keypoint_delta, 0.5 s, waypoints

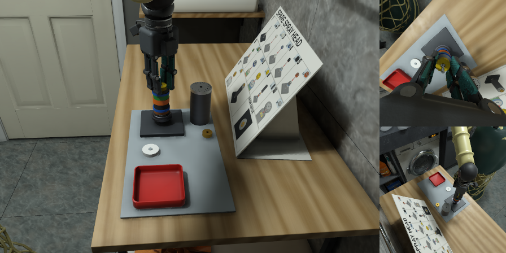R -67 399 741, 0 100 1, 77 0 64, 29. Camera 540, 1 59 81, 100 -2 0

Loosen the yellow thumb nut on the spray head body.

R500499500547501492454500507
